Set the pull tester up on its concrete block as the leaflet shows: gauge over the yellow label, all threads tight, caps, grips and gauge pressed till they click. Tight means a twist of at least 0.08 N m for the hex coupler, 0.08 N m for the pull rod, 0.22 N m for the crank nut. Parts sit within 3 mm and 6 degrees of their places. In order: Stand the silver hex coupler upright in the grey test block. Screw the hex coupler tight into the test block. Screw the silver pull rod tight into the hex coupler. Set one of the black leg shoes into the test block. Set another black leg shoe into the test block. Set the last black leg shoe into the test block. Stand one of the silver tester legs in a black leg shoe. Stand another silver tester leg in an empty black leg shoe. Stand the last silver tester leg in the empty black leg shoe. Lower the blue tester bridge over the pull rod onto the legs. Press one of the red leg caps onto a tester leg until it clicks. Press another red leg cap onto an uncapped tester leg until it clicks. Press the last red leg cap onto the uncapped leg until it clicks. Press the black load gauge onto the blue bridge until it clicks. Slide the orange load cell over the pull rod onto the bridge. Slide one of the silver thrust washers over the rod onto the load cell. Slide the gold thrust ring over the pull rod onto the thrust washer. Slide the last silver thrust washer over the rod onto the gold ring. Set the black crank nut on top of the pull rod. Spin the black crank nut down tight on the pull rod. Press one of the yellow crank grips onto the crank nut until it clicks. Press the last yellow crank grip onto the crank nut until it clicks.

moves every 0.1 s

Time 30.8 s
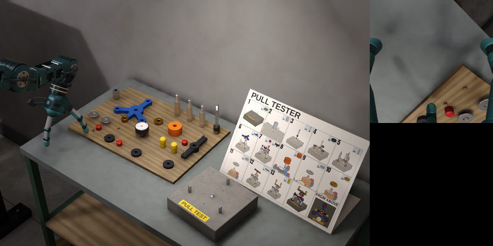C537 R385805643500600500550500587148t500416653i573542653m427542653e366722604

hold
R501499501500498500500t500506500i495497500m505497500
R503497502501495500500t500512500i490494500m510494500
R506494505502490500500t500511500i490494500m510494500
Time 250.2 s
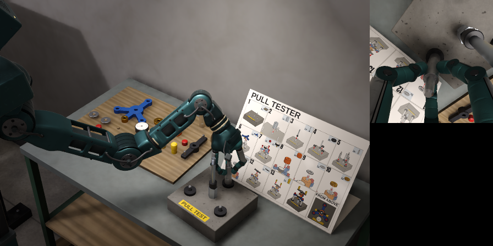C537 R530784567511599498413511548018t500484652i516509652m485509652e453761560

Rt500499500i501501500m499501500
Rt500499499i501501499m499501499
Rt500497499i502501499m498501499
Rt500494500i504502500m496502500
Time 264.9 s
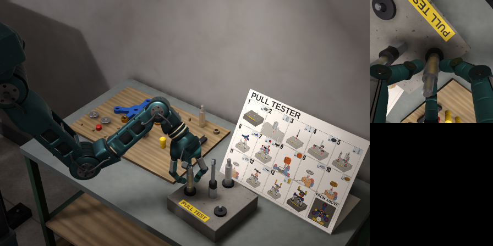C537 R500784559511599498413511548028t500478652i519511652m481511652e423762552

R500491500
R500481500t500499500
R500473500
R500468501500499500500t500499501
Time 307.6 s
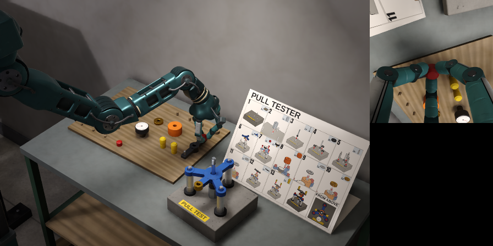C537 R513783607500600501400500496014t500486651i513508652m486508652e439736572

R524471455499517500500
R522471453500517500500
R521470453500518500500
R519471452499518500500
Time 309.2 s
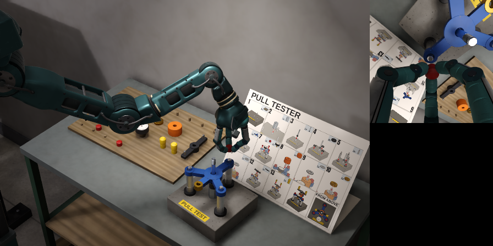C537 R529763567498600500411498546014t500486651i513508652m486508652e454725558

R502520501500500503500i462480465
R501516501i461480464m538479465
R500513500i461480464m538479465
R499512500i461480464m538479465
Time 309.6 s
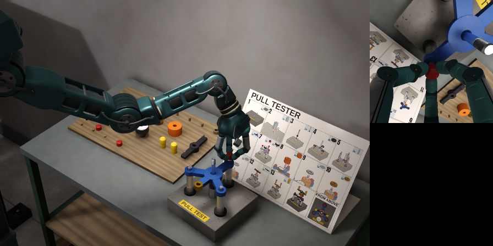C537 R530770567495600500411495546014t500486651i513508652m486508652e454725558

R500512500i461480464m538479465
R500508500i461480464m538479465
Ri461480464m538479465
Ri461480464m538479466
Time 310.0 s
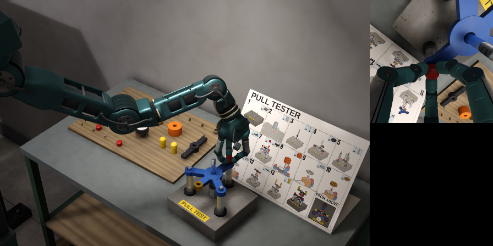C537 R530773567496600501411496546013t500486651i513508652m486508652e454725558

Ri461480464m538479466
Ri461480464m538479466
R500504500i461480464m538479466
R500506500i461480464m538480466
R499508500i461480464m538480466
R499511500i461480464m538480465
R500513500i461480465m538480466
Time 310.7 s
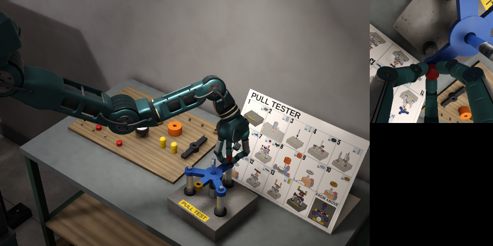C537 R530773567497600501411497546013t500486651i513508652m486508652e454725558

R500515500500500501500i461480464m538480466
R500515500i461480465m538480467
R499517500t500530480i463479468m537479468
hold
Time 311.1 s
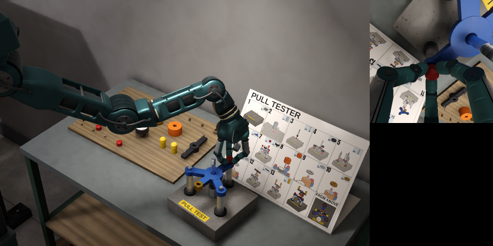C537 R530774567497600501411497546013t500486651i513508651m487508651e454725558

hold
R499513500
R499508500
R500504500
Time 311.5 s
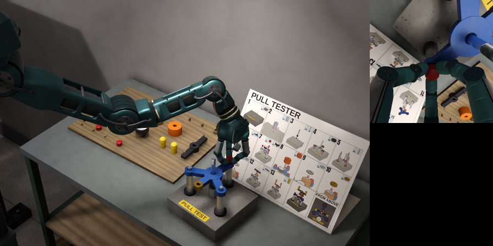C537 R530774567496600501411496546013t500486651i513508651m487508651e454726558

R499500500
hold
R499500500
hold
hold
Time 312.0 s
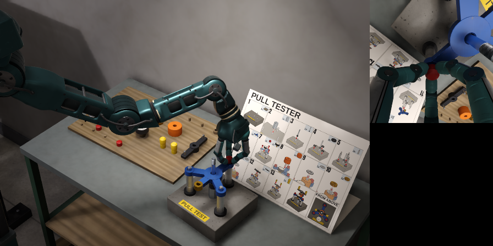C537 R530773567496600501411496546013t500487651i513508652m486508652e454726558

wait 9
Rt500516491i478488486m521488486
Rt500501500i499500500m501500500
Rt500499500i501500500m499500500
Rt500499500i501501500m499500500
Rt500499499i501501499m499500499
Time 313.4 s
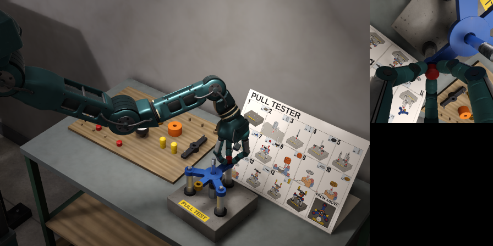C537 R530773567496600501411496546018t500484652i515509653m484509652e454726558

Rt500498499i501501499m499501499
Rt500494500i504503500m496502500
Rt500493501m495503501
Rt500495501m497502501
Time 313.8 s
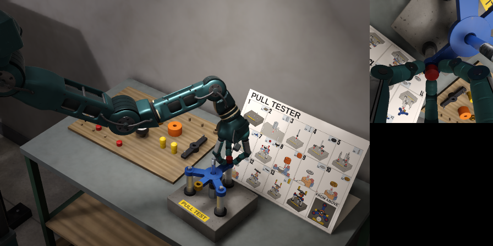C537 R530774567496600501411496546027t500479652i519511652m481511652e454726558

hold
R500495501
R500486501
R496481508500499500500
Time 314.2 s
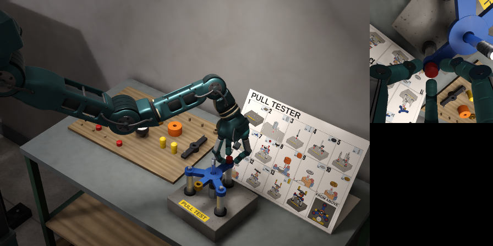C537 R530771567496600501411496546030t500477652i520512652m480512653e454725558

R488484520500496500500
R478493534500493500500t500497500i502501500m498501500
R470502544500491500500
R465508548500490500500
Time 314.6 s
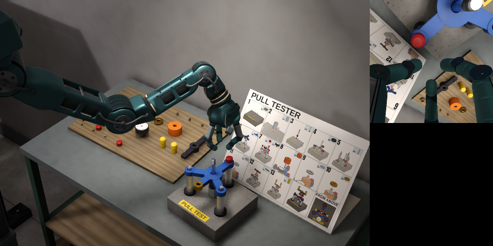C537 R522767580496600500407496538033t500475652i521512652m479512653e449730564

R462510548500489499500
R460509545500489499500
R458509543500489500500
R456510541500489500500
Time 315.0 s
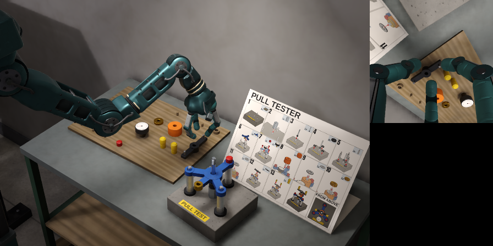C537 R505771599498600500403498522035t500474652i522513652m478513653e437738571

R454510538500489500500
R452510536501489500500
R450510534501488500500
R449511531500488500500
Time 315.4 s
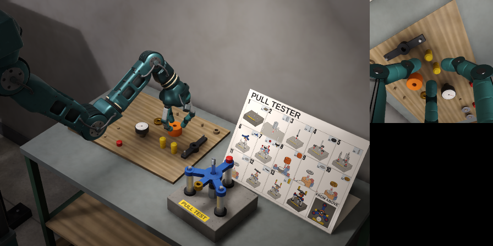C537 R485776614499600500400499506035t500474652i522513652m478513653e424745575

R447511528500488500500
R446511525500488500500
R444511522501488500500
R443511519501487501500
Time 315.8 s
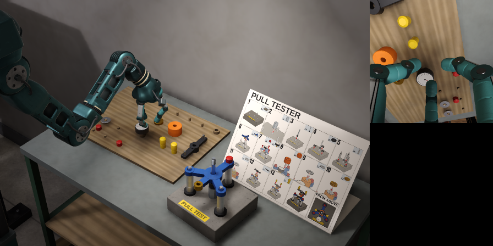C537 R465780624500600499400500490035t500474652i522513652m478513653e410751575

R442512515500487501500
R448519511500488500500
R458531507500491500500
R473535503501494500500
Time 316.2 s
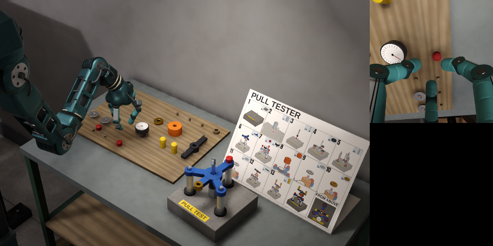C537 R442787630500600500404500473035t500474652i522513652m478513653e399757570

R487530501501497501500
R496520500
R500509500
R501502500500500500500
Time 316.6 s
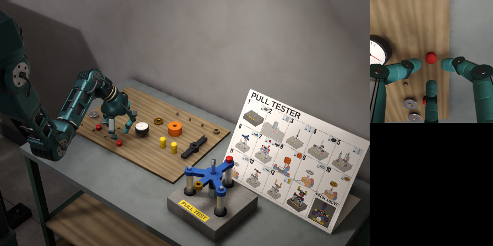C537 R437798630500600500405500469035t500474652i522513652m478513653e396758566

hold
hold
R500505500
R500512500
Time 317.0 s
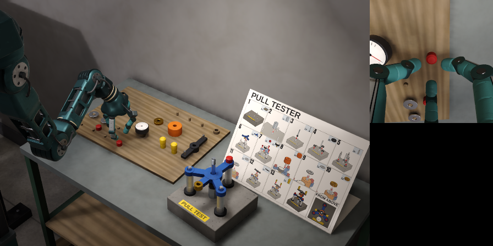C537 R437798631500600500405500469035t500474652i522513652m478513653e396758566

R500518500
R501520500
R500518500
R500514499
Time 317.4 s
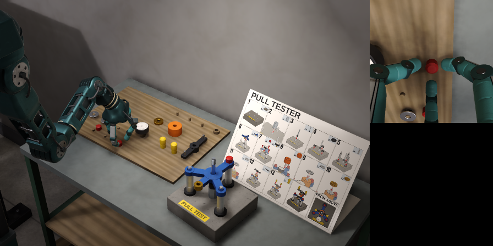C537 R437806631500600500405500469035t500474652i522513652m478513653e396759565

R500509499
R500503500
hold
Rt500502500i498499500m503498500
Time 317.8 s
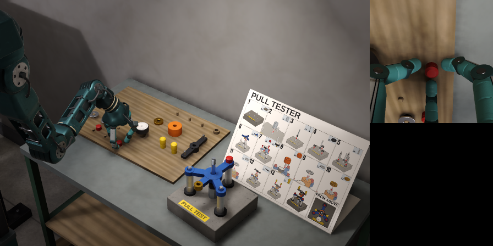C537 R437808630500600500405500469035t500474652i522513652m478513653e395759565

R500500500t500504500i496498500m505497500
Rt500504500
Rt500504500i496498500m505497500
Rt500504500i496497500m505497500
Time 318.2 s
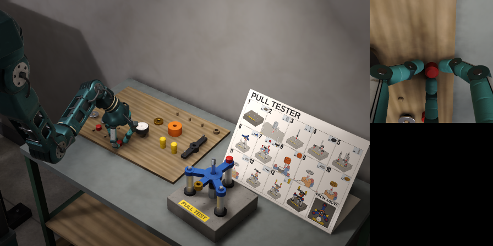C537 R437808630500600500405500469026t500478652i518511652m483510653e395759565

Rt500504500i496498500m505497500
Rt500504500i496497500m505497499
Rt500504501i495497500m503498500
Rt500506497i492495495m509495495
Rt500518490i477487484m524486483
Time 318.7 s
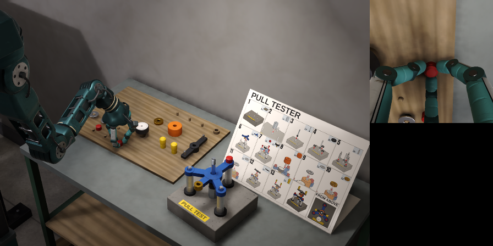C537 R437808630500600500405500469018t500482653i515509654m486508653e395759565

Rt500523486i471483478m530483477
Rt500522487i472484480
Ri472484480m528484479
Rt500522487i472484479
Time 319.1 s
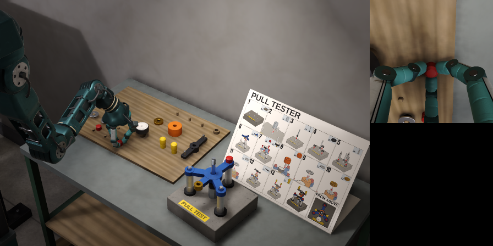C537 R437808630500600500405500469014t500483652i514508652m488507652e395759565

Ri471483478m529483478
Rt500523486i470483477m529483477
Rt500524485m530483476
R500498500t500525485i469482475m531482475
R501491500i468481474m531482474
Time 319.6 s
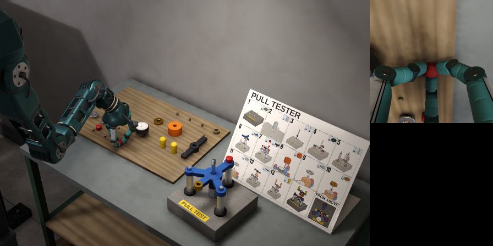C537 R437808630500600500405500469014t500484651i514508652m488507652e395759565

R502483499t500525484m532481473
R510477496500502499500t500526484i467481473
R520475490500506500500t500527483i466480472m533481472
R533475483500509500500i466480471m534481471
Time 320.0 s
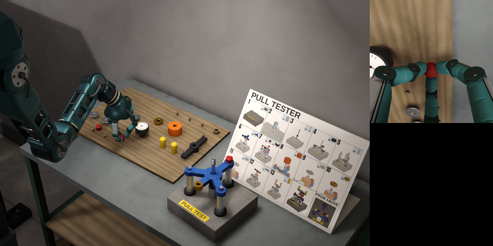C537 R440801629500600500404500471014t500484651i514508652m488507652e397758566

R542476478500512500500t500528482i465480470m534480470
R545476473500513500500t500528481i465479469
R544476470500513500500t500529481i464479468m536479468
R542477467499513500500
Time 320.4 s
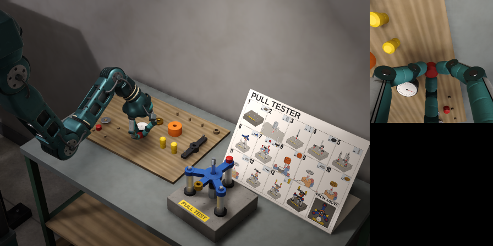C537 R457790619500600501401500488014t500484651i514508652m488507652e405756567

R540477466499513500500
R538477464499513499500
R537477462499512499500
R535477460500512500500
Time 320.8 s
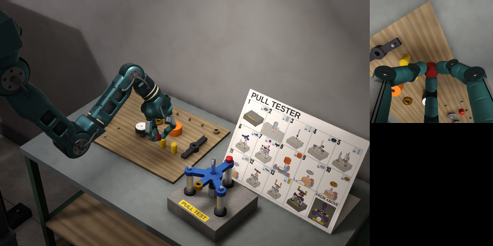C537 R476780603500600500400500509014t500484651i514508652m489507652e415754566

R533477458500513500500
R530478456499513500500
R528478455499512500500
R526478454500512499500
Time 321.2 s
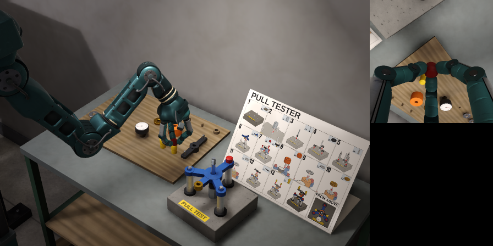C537 R487771587500600500403500525014t500484651i514508652m489507652e425750562

R523478453500512499500
R520479454499512500500
R517481458499511500500
R512486467499508500500
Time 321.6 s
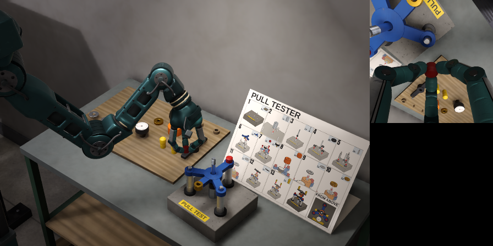C537 R497762567500600500409500542014t500484651i514508652m489507652e434746556

R507491478499505500500
R503495489
R500498497500501500500
hold
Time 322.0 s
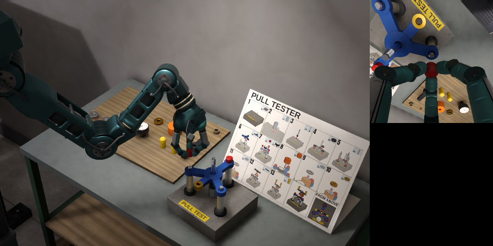C537 R500759559500600500412500547014t500484651i514508652m489507652e436745554

hold
hold
hold
R501507500499500501500
R501514500
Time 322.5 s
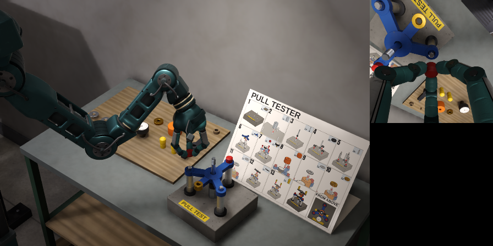C537 R500759559500600500412500548014t500484651i514508652m489507652e436745554

R500519500498500501500
R500520500498500501500
R500517500
R500513500t500529480i464478467m535480469
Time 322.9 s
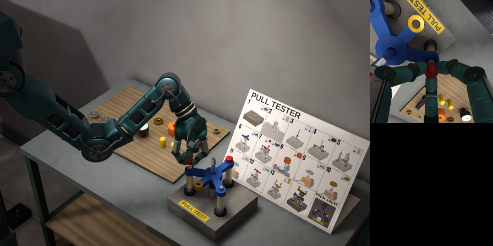C537 R500768559498600497412499548014t500484651i514508652m489507652e433747554

R500510500500500500500
R500510500
R500510500
R500509501
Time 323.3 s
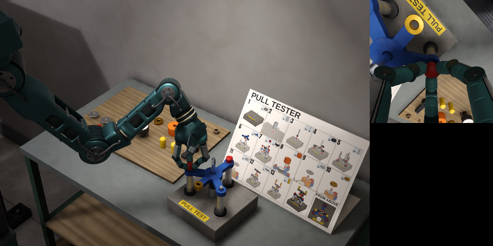C537 R500772559498600497412499548014t500484651i514508651m489507652e432748553

R500506500
hold
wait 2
R500504500
R500506500
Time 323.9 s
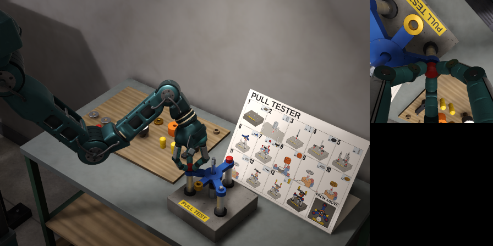C537 R500773559498600498412500548014t500484651i514508651m488507651e431749553

R500508500
R500511500
R500513500
R500514500t500528482i464479469m536479467
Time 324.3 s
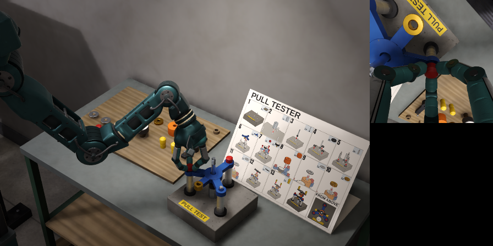C537 R500773559499600498412500548013t500484650i514508651m488507651e431749553

R501516500
R501517500
R500517500
R500516500
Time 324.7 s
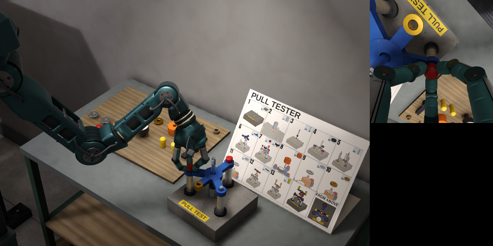C537 R500774559500600498412501548013t500484650i514508651m489506651e430749553

R500512500
R500507500
R500503500
R500500500
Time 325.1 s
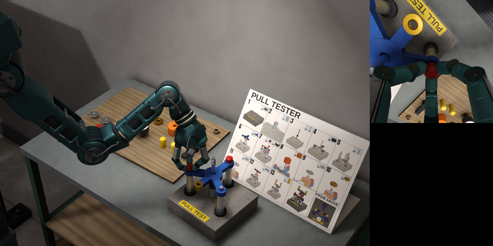C537 R500773559498600498412500548013t500484651i514508651m489506651e431749553

R500500499
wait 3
Rt500516492i479488487m520488487
Rt500501500i499500500m501500500
Rt500499500i501500500m499500500
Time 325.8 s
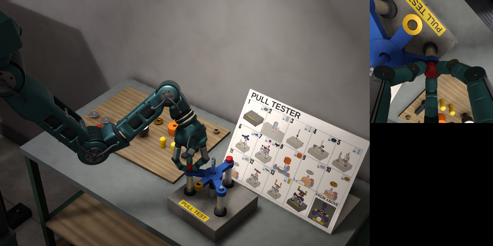C537 R500773559498600497412499548016t500482652i515509652m488507652e431749553

Rt500499500i501500500m499500500
Rt500498499i501500499m499500499
Rt500498499i501501499m499501499
Rt500497499i502501499m498501499
Rt500499500
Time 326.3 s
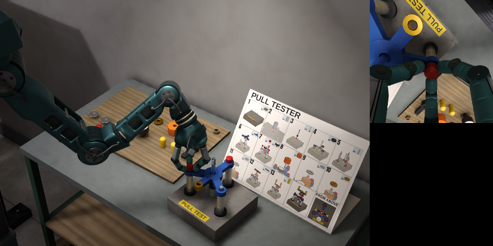C537 R500773559498600497412499548021t500479651i517510651m486508651e431749553

R500495501t500501500
R500486501i501501501m499501501
R499483509500498500500t500499501m496502501
R496487522500496500500i502501501
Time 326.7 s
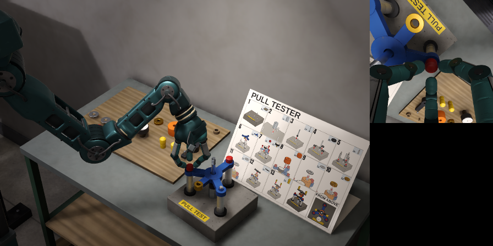C537 R500769560498600498412500547024t500480651i518511652m484509651e432748554

R491497537500494500500t500495502i504502501m494503501
R488506549500492500500
R484512555500490500500
R480514555501490500500
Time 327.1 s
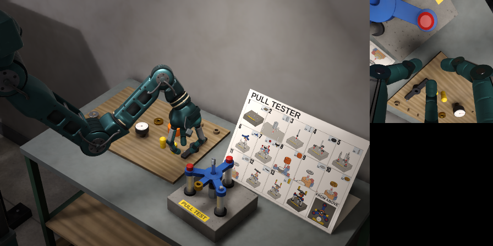C537 R495770579499600497407500537033t500475653i522512652m479512652e429748562

R477515553501490500500t500499500
R475515551501490500500
R472514550501490500500
R469514550501490500500
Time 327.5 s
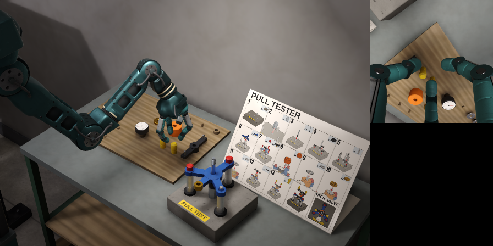C537 R484776601499600497403500523034t500474653i522513653m478513652e422749570

R467514548501490500500
R464514546501490500500
R462514543501490500500
R460514542501490500500
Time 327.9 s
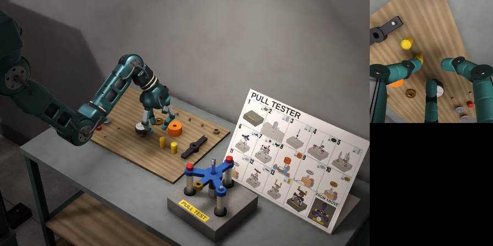C537 R470782620500600498400500508034t500474653i522513653m478513652e414750576

R458514539501490500500
R456514537501490500500
R455514535501491500500
R452514533501491501500
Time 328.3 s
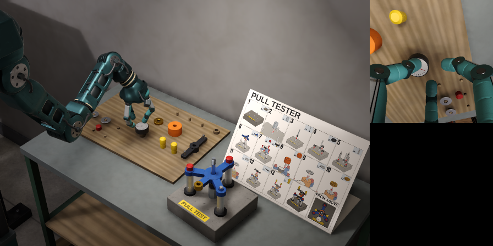C537 R451788636500600498400500494034t500474653i522513653m478513652e405751580

R451514530501490501500
R449514527501490500500
R449513524501490500500
R451512520501491501500
